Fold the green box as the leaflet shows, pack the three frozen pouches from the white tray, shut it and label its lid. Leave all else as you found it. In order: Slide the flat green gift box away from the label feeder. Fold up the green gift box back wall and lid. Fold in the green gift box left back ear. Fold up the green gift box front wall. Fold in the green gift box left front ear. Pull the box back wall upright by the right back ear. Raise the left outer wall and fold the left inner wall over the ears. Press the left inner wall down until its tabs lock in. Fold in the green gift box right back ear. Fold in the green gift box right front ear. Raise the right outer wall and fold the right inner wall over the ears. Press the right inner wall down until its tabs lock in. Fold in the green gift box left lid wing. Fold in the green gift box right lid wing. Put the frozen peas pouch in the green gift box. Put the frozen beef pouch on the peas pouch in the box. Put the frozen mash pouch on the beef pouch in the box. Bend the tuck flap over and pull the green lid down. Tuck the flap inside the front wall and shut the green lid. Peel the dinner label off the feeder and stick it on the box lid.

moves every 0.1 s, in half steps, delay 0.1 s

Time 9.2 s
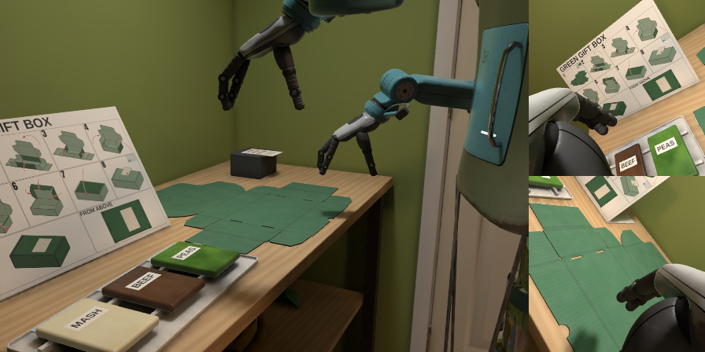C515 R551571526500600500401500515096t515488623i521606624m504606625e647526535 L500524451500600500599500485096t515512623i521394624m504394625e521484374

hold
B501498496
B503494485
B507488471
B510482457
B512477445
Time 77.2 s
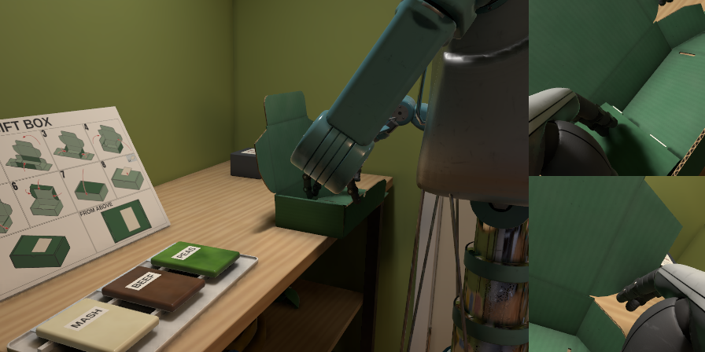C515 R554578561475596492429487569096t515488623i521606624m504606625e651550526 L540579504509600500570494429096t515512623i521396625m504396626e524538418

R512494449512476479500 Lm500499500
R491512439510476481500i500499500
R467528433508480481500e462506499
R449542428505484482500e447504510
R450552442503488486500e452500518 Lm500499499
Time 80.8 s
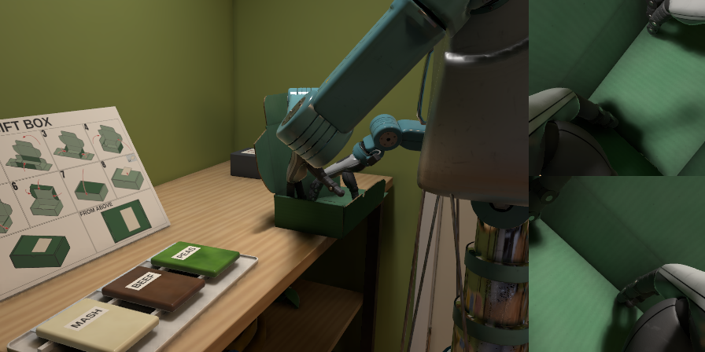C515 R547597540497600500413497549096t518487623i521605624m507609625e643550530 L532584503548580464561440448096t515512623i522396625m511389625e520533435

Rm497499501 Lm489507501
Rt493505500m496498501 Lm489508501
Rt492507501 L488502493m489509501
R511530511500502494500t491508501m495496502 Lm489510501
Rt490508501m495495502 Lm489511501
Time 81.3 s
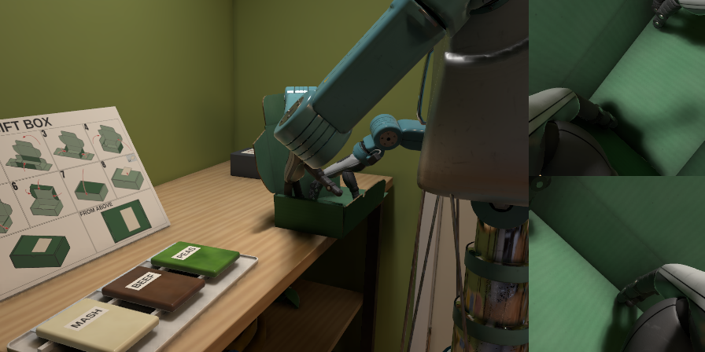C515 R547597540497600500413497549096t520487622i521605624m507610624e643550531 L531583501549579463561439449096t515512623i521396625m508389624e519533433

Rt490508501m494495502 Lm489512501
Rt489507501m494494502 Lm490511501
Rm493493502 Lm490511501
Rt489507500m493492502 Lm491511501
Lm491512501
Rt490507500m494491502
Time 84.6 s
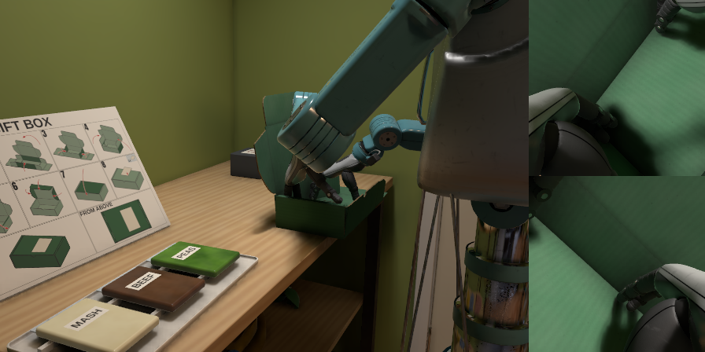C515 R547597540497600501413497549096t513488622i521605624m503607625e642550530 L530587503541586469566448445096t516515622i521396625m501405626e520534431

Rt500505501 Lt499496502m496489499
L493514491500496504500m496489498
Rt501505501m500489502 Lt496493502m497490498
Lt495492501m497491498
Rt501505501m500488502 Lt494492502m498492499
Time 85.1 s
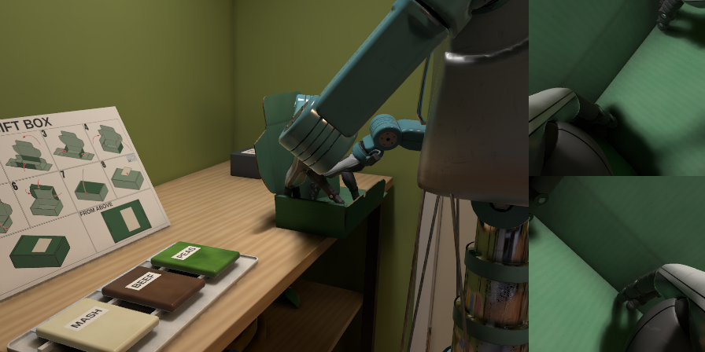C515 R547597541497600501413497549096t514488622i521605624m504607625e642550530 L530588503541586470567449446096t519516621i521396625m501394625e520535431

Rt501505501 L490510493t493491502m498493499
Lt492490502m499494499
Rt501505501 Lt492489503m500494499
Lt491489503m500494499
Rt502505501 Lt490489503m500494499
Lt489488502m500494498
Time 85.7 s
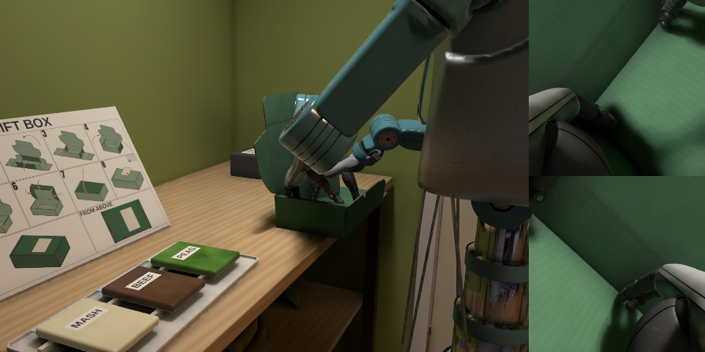C515 R547597541497600501413497549096t514488622i521605624m504607625e642550530 L530588503541586470568449447096t519515622i521396625m503393626e520535431

Lt489488502
Rm499487502 Lt488487502
Lm500496499
Lt488486503
Rt502505501 Lt487485503m501497500
hold
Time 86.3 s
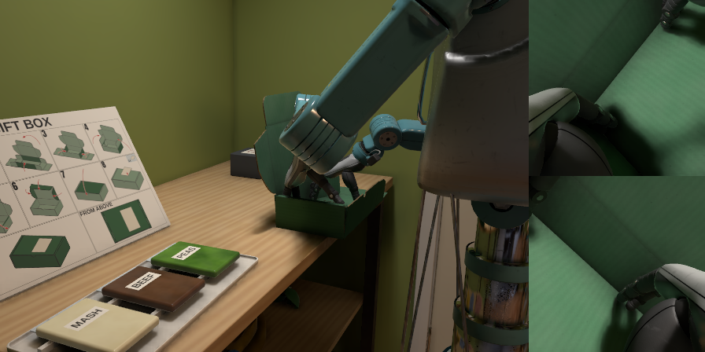C515 R547597541497600501413497548096t515488622i521605624m504607625e642550530 L530588503541586470568449448096t518515622i521396625m503392624e521535431

Lt486485502m501498500
Lt486485502
Lt486484502
R508508501t502505501m500486502 L493502508t486483502m500499500
R508484503 L498492524t486483502
R509460509496504498500t501501501 L502490532507504509500m500502500
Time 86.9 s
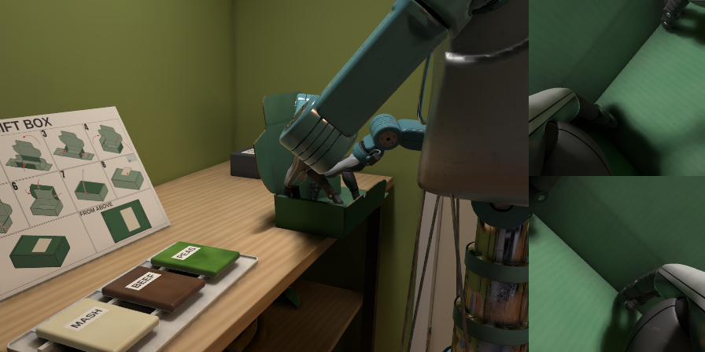C515 R547596541497600501413497548096t516490622i521605624m504604626e643550530 L530588503541586469569449448096t511513622i521396625m504391625e521535432

R515436511496504502500t499497500m500502500 L508492527515502517500t502499501m500503501
R531428514496508504500t499496500m500510499 L511502517520500526500t509510499
R543426521493510508500m500511498 L509514509524500528500t510512498
R547436538491514509500m500508498 L508518505524502530500t508510499m500501500
R546452556491516511500m500504499e548486528 L506518502524502530500
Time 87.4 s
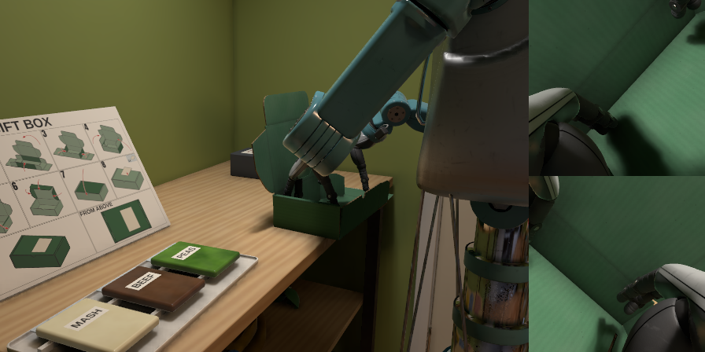C515 R553581544495600497416497553096t516488623i521605624m504603626e648549533 L531588510526595480575468442096t511507624i521396625m504393626e523536432

R537476573489518511500e544484529 L506522502524500530500e512512475
R524500584489520513500e534484527 L506526502522500528500
R517512592491520513500e526486522 L506526502516500521500
R517516594491520511500 L504532500509500511500
R513510567493514510500 L502530500
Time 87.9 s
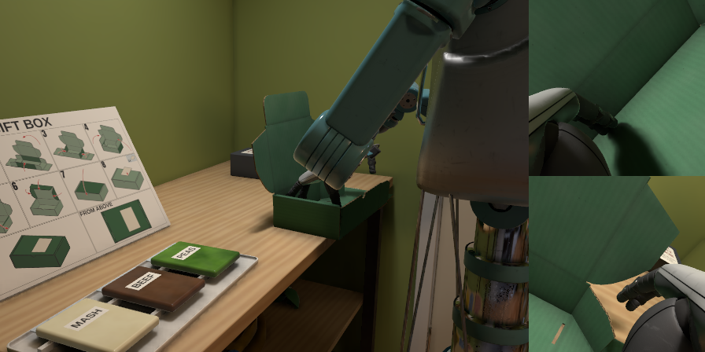C515 R561576563483598490426494567096t516488623i521605624m504606625e658545540 L531594511501600499579498439096t516512623i521396625m504394626e527540427

R506504531 L502526500
R502502506500502500500 L502524496
R498502502 L500522496m501499501
hold
Lm502498501
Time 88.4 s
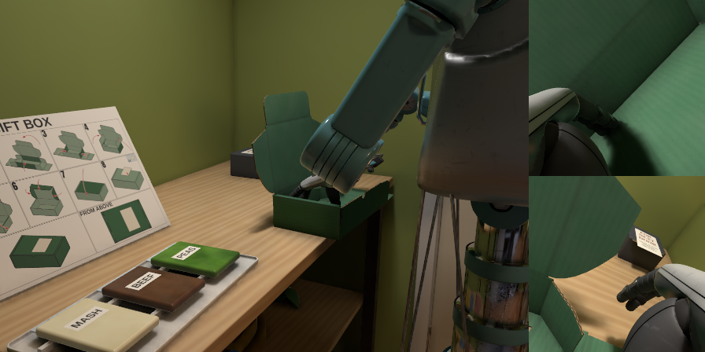C515 R563577572478597488431493572096t516488623i521605624m504606625e660544542 L531597512498600502579503439096t515513622i521396625m503395624e528541426

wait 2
Lt500499500
Lt500498500m502497501
hold
Lt501497501m503497502
Lt501496501
Lt501495501
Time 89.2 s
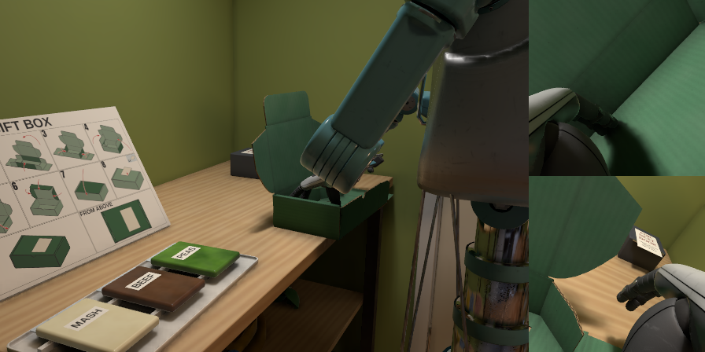C515 R563577572478597488431493572096t516488623i521605624m504606625e660544542 L531596511497600502579503439096t515513622i521396625m504394625e528541426

L500524496496502496500t501494501m503497501
hold
R498502502 Lt501495501
hold
hold
hold
hold
Lm503498500
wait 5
Lm504499501
Lt500495501
hold
hold
hold
hold
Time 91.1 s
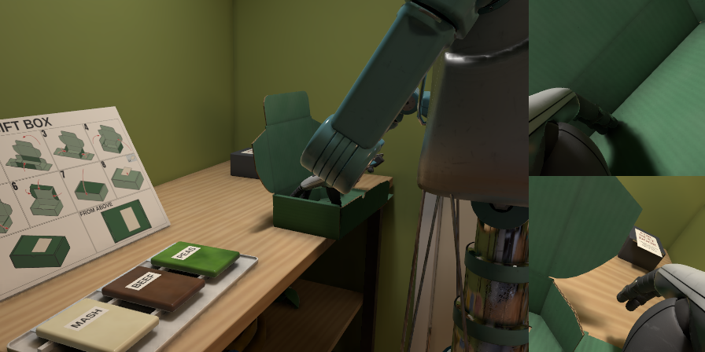C515 R563577572478597488431493572096t516488623i521605624m504606625e660544542 L532596511498600502579503439096t516512622i521396625m504393625e528541426

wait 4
Lm503500501
hold
hold
hold
R489524489496504496500 Lt499495501
R482546475493506489500 L500526500
R486542467491500481500 L500528498
R496526468490490475500 L500530498
R500514470488482471500
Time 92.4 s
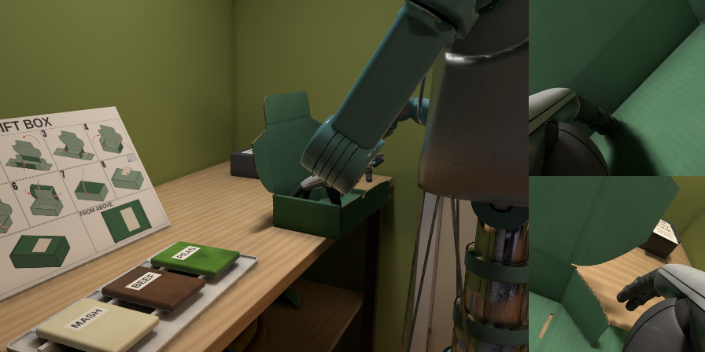C515 R561584566488598484431503572096t516488623i521606624m504606625e655546539 L532596511498600502579503439096t515512622i521396625m504394625e528541426

R504508474488480471500
R505502484486478471500
R505498492486476471500
R504494498486476473500
R504494496486478473500 Lm504499502
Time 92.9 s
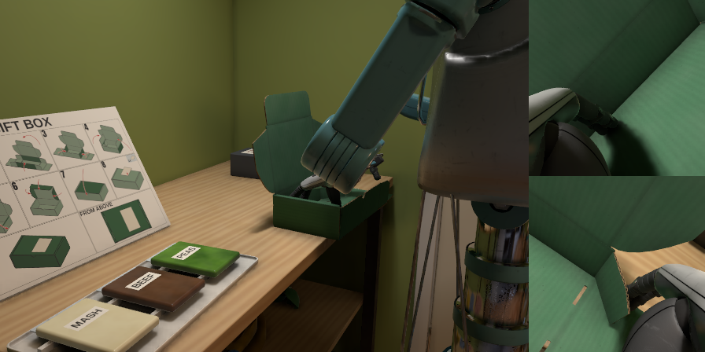C515 R564584560517595474423530556096t516488623i521606624m504606625e646544546 L532596511498600502579503439096t515512622i521396625m504394625e528541426

R503496482496476478500 Lt501494502
R499500464505472484500
R490502453509476491500
R478502448508484497500
R464504451508492505500 Lt501494501m504498501
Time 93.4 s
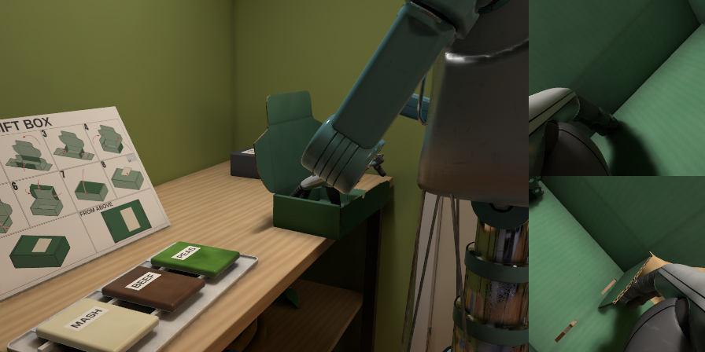C515 R564583551537591482418541539096t516488623i521606624m504606625e637543549 L531596512497600502579504439096t515513622i521396625m504395626e529541426

R455506458507496513500
R456512471508500521500
R463516481512500529500i501499500
R473520492516500533500i500500501 Lm504498500
R478518496516500531500i500501500
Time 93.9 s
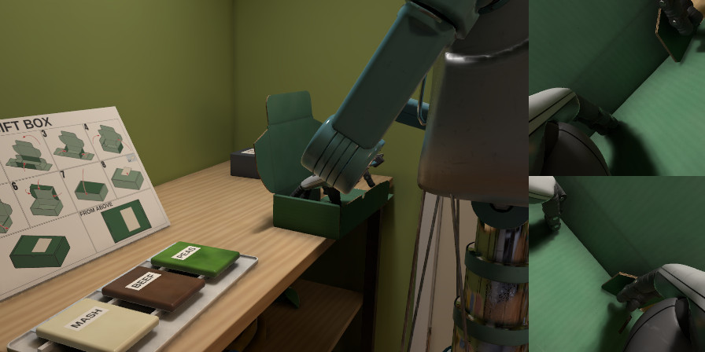C515 R554586544520597490412523541096t516488623i521605624m504606625e636545544 L532596511497600502579503439096t515512622i521396625m504394625e528541426

R488512499510500521500
R496502502502500506500m501501500 Lm504499501
R510490501493500487500
R522476498488500473500
R536466497484498467500
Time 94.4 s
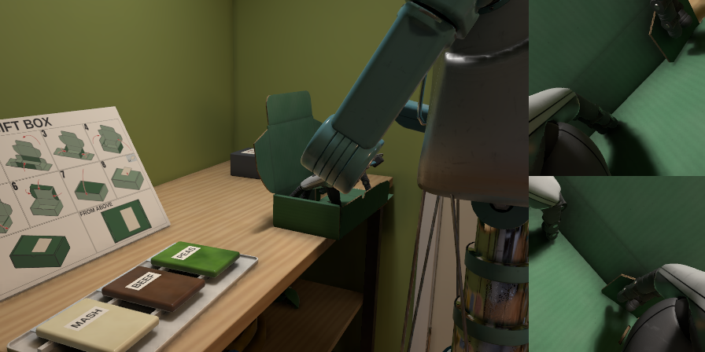C515 R554586543515599493411516542096t516488623i521606624m504606625e641547541 L532596512498600502579503439096t515512622i521396625m504393625e528541426

R546464502484500467500 Lm504500502
R561464519488502477500 Lt502494501
R569460539495504490500
R578462554498504498500
R580464554500506500500
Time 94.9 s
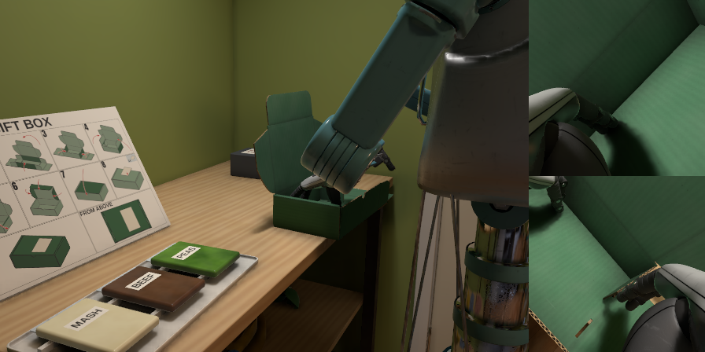C515 R572575549532594484416535541096t515488623i521606624m505607625e646543549 L532596511498600502579503439096t515512622i521396625m505393625e528541426

R584472532500506500500 Lm503501501
R590482503500504500500
R592494475
R585508458 Lm503501502
R555544466
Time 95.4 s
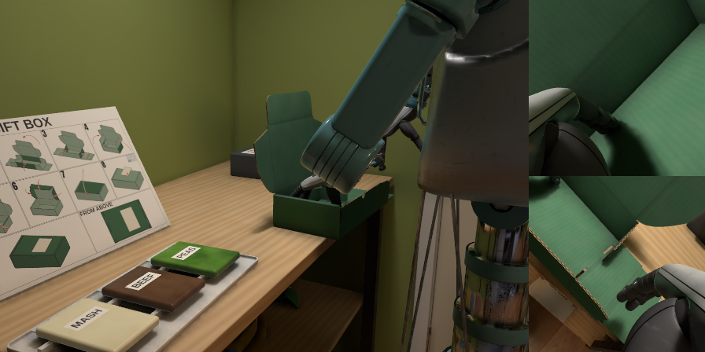C515 R593570549530594483417534544096t515488623i521606624m505607625e666538549 L532596511498600502579503439096t515512622i521396625m504393625e528541426

R519576481
R486570505497504492500
R464542521493506487500
R448516528495506490500
R440504525m499500500 Lm502502501
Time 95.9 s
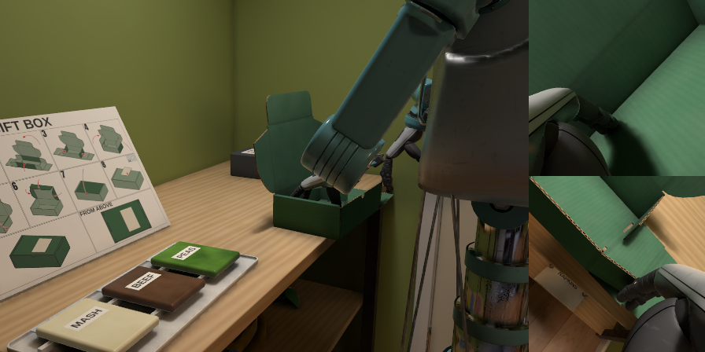C515 R594583548535592480420540545096t515488623i521606624m505606625e670539544 L532596511497600502579503439096t515512622i521396625m504393626e528541426

R433500517
R432502503
R435502487
R442500471
R451500456
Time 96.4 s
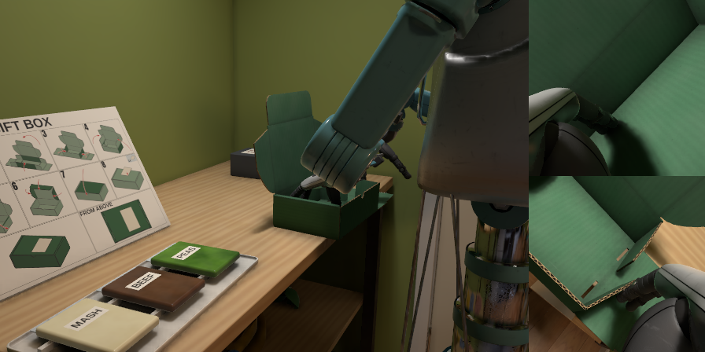C515 R578583548536591479421541546096t515488623i521605624m504606625e652544545 L532596512498600502579503439096t515512622i521396625m504393625e528541426

R462502447
R478502442 Lm503503502
R493502439
R509502438
R516502443 Lt503494502
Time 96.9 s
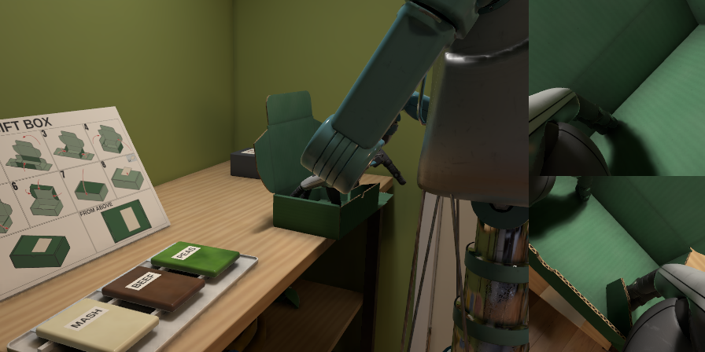C515 R572583533536591480421541546096t515488623i521606624m504606625e644547539 L532596512498600502579503439096t515512622i521396625m504393625e528541426

R513500467
R505502488
hold
R498502502i501499500
hold
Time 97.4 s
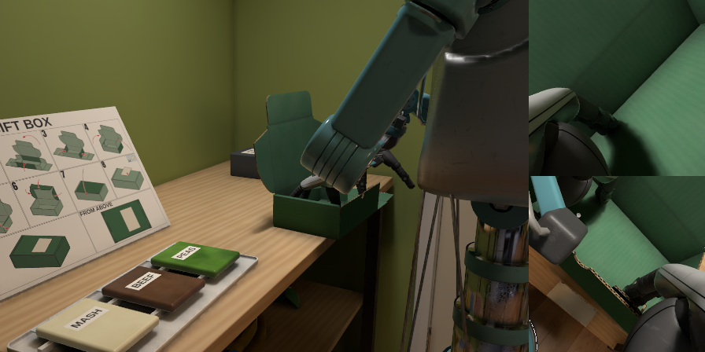C515 R575583526535591480421541546096t515488623i521606624m504606625e646549535 L531596512497600502579504439096t515513622i521396625m504394625e528541426

Ri501499500 Lm502502501
Ri500498501
Ri500496501
Ri500495501
Ri500495501 Lm502502502
Ri500495502
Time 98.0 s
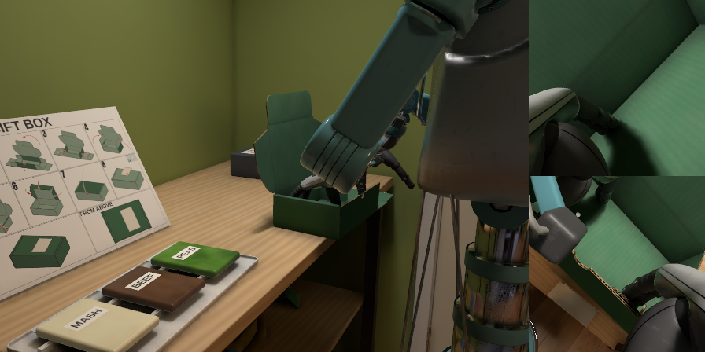C515 R575583526535591480421541546096t515488623i521604624m504606625e646549535 L531596512498600502579503439096t515513622i521396625m504394625e528541426

Ri500494502
Ri500493502 Lm502501502
Ri499492502
hold
Ri499492502
hold
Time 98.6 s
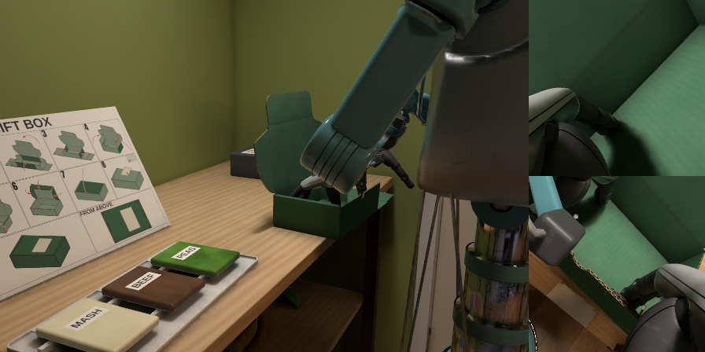C515 R574583526535591480421541546096t516488623i521601625m504606625e646549535 L531596512497600502579504439096t515513622i521396625m504394625e528541426

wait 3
Ri500493501
hold
hold
Ri500492502
Ri500493502
Ri499492502
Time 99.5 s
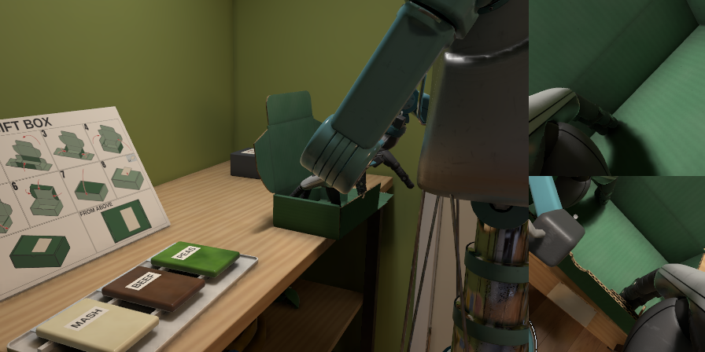C515 R574583526535591480421541546096t516488623i521600626m504606625e646549535 L531596512497600502579504439096t515513622i521396625m504394625e528541426

Lm503501501
hold
hold
Lt502494501
Ri500493501
hold
hold
Lm502501502
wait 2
Ri500492502 Lm502502502
hold
Ri500490502
R498496506i499491502 Lt503494501
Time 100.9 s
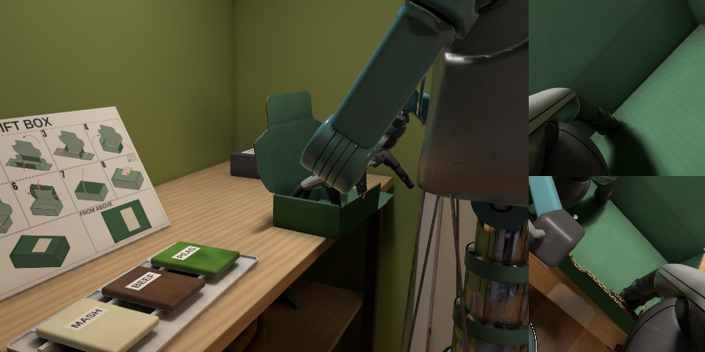C515 R574583526535591480421541546096t516488623i521600626m504606625e646549535 L532596512498600502579503439096t515513622i521396625m504393625e528541426

R484476531500498502500
R472458554502496506500i499493501
R486452553507490515500i500498500
R509460537512486525500i501510498
R528476524516482529500i501513497 Lm503502502
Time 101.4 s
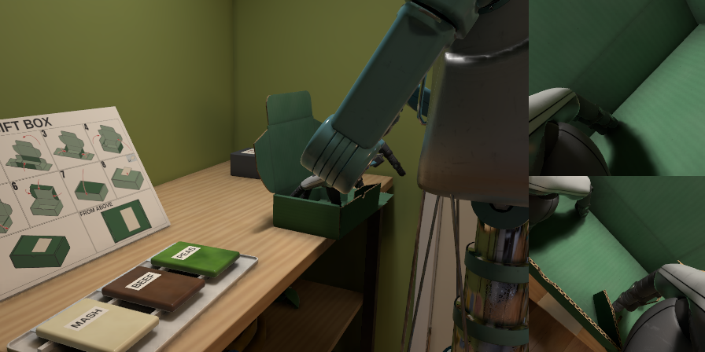C515 R571575535529594484416533543096t516488623i520592627m504606625e647546541 L532596512498600502579503439096t515512622i521396625m504393625e528541426

R537492521516480529500i501511497e602470524
R543510517516478527500 Lm503503502
R547524518516478527500
R549530518516478527500
R547532518514476527500
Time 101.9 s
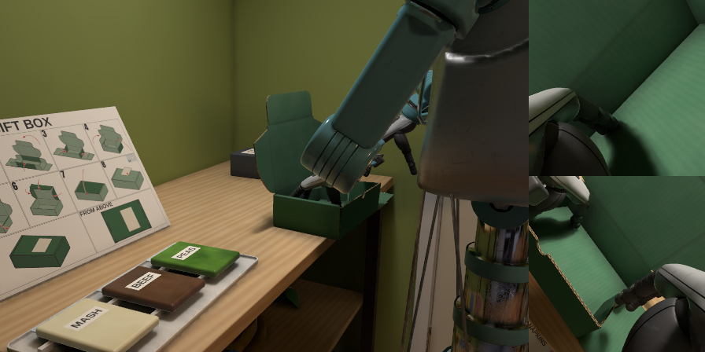C515 R581576541504600502404503529096t516488623i521602625m504606625e677534546 L532596512497600502579503439096t515512622i521396625m504393625e528541426

R547532518514476527500
R545532519516478527500
R545532519516478527500
R543532519516476527500
R541532521516476527500
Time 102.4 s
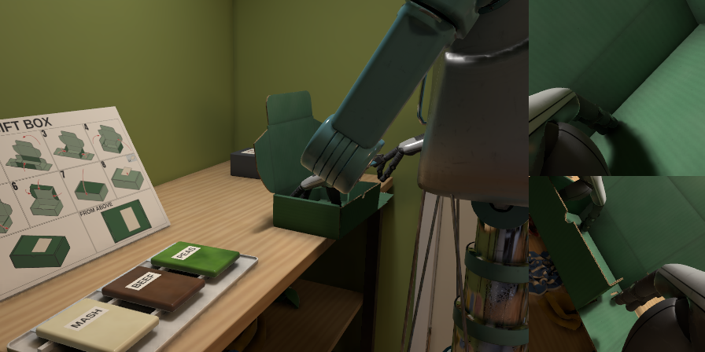C515 R592583545480597513403479509096t516488623i521602625m504606625e694520546 L532596512497600502579504439096t515512622i521396625m504393625e528541426

R539532521514476527500 Lm503503501
R537532521514476527500
R532534523516478525500 Lm502504501
R524542524522484524500
R514550523528488522500
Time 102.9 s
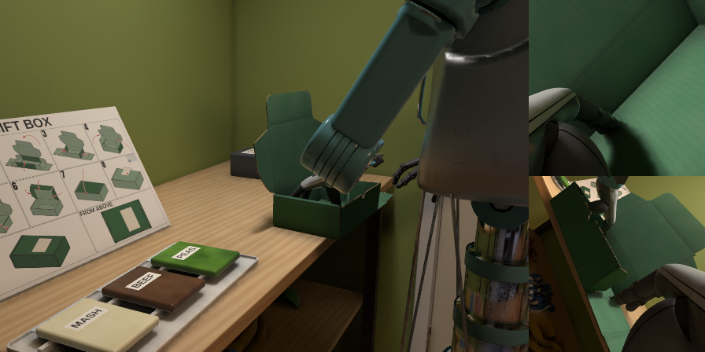C515 R602591551454587519411457484096t516488623i521602625m504606625e701516537 L532596512498600502579503439096t515512622i521396625m504393625e528541426

R506558523531492520500
R500560524533494519500
R498562524533494517500 Lm502504502
R496560524533494517500
R494556526531494516500
